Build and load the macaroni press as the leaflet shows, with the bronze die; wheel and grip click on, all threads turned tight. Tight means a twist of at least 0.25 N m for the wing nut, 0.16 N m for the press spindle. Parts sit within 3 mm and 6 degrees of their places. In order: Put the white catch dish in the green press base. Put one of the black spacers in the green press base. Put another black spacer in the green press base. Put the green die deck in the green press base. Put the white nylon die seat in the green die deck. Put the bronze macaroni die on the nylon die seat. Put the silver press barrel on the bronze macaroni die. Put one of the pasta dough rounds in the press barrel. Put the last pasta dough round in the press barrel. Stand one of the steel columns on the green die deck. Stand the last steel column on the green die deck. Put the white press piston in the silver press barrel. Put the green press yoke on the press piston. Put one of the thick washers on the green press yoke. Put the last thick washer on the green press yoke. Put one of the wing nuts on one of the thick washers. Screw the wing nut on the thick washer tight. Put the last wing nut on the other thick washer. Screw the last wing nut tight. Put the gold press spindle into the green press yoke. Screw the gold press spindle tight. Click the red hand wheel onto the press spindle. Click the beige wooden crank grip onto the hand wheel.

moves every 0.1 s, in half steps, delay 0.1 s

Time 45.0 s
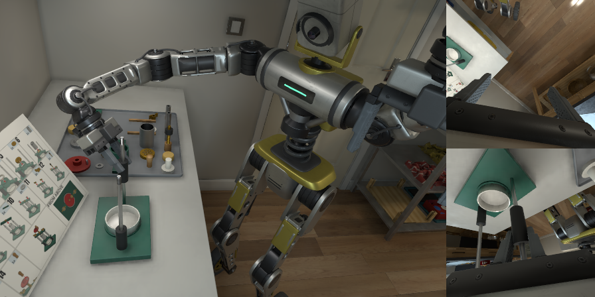C534 R458642412564574480529500596026e465592480 L568553326500600500569500428110e627523360

R500560500
R500560500
R500560500
R499556501
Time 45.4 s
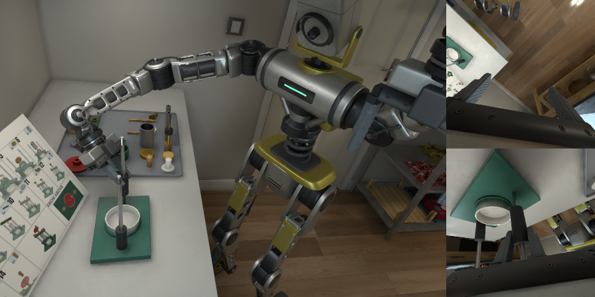C534 R458655411564574480529500596026e467597477 L568553326500600500569500428110e627524360

R500546500
R500534500
R499522499
R499514499
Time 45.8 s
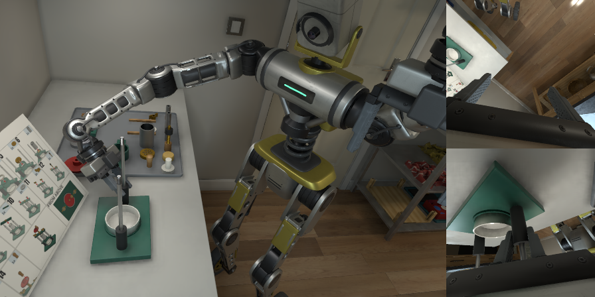C534 R457664411564574480529500596026e469602473 L568553326500600500569500428110e627524360

R500508500
hold
hold
R500500500500500500511
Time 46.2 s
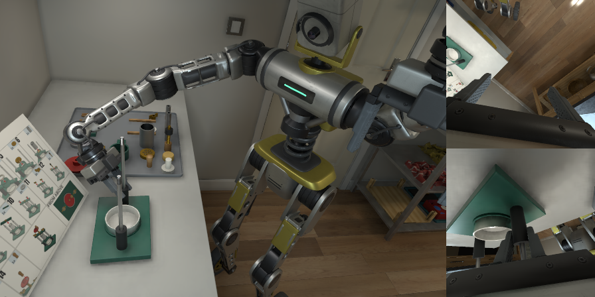C534 R457666411564574480529500596026e470603472 L568553326500600500569500428110e627523360

hold
hold
hold
R500496500
R500482500
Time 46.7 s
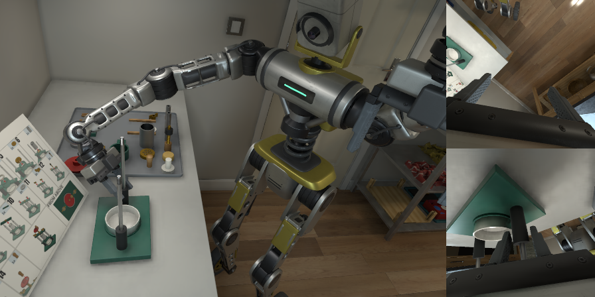C534 R457666411564574480529500596037e470603472 L568553326500600500569500428110e627524360

R500462500
R500436500
R500412500
R500392500
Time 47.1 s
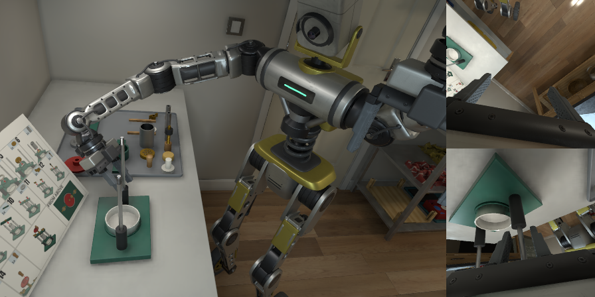C534 R457656411564575480529500596037e468599476 L568553326500600500569500428110e627524360

R500380500
R500376500
R500378500e490444510
R498380504e491440505
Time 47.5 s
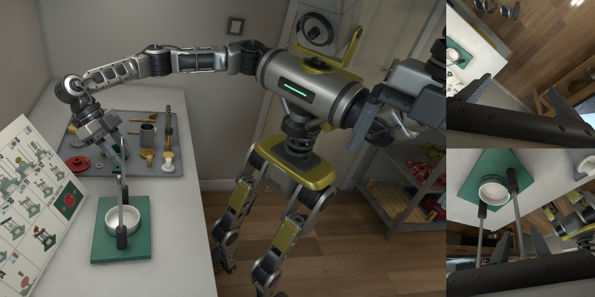C534 R457630411563575480530501596037e464589481 L568553326500600500569500428110e627524360

R497388514500496503500e494446508
R486430546504490513500
R474480577507484524500
R468534588506480527500
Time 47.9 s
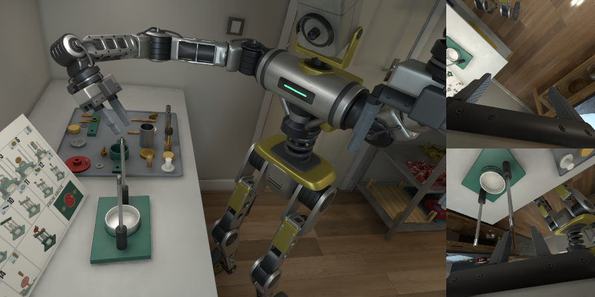C534 R455611418559579484525501597037e463578484 L569553326500600500569500428110e626524360

R468572586506480527500
R470590581505482526500
R470592579504482527540
R470590579501482527540
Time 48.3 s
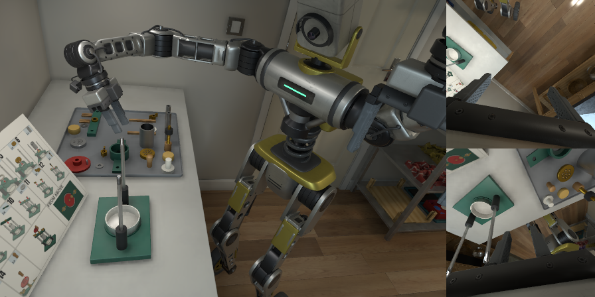C534 R449626436543590495511500599037e463580498 L568553326500600500569500428110e626524360

R470590579501482527540
R470590579501482527514
R471588577501482527500
R471588577499484525500
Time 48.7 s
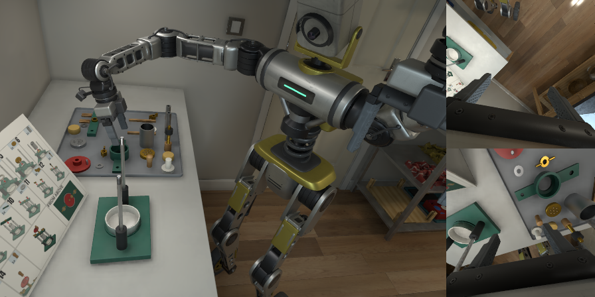C534 R442646453525597500498501600084e466584512 L568553326500600500569500428110e626524360

R470586576498484527500
R472580572497484525500
R476568562498486521500
R482552545498490516500
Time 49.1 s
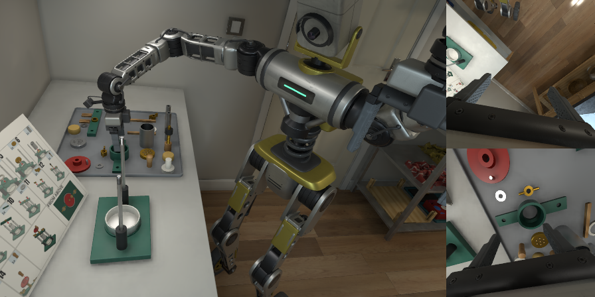C534 R436663469507600501485500599084e471586524 L568553326500600500569500428110e626524360

R488534528498494510500
R494516514498496507500
hold
R500500500500500500500
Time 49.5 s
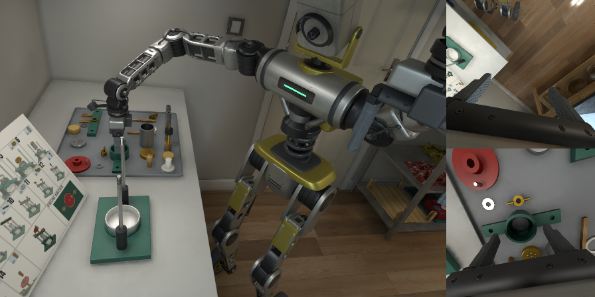C534 R434670474500600500481500598084e473586528 L568553326500600500569500428110e626524360

hold
hold
R499512499
R499526499
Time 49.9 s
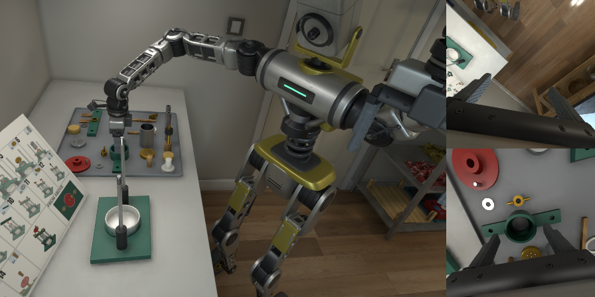C534 R434670474500600500481500598084e473586528 L568553326500600500569500428110e626524360

R500536500
R501536499
R501528501
R500518500
